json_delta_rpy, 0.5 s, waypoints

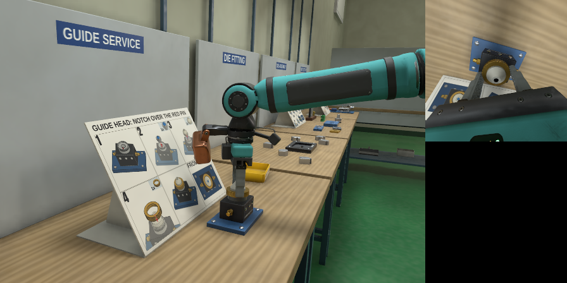R 500 213 88, 0 0 -100, -72 69 0, 57. Camera 5 847 368, 67 -72 -20, -73 -68 3

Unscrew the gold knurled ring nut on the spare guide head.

{"arm": {"position": {"x": -1.4, "y": -0.9, "z": 0.0}, "rotation": {"roll": 0.0, "pitch": 0.0, "yaw": 69.1}, "grip": 0.42}}
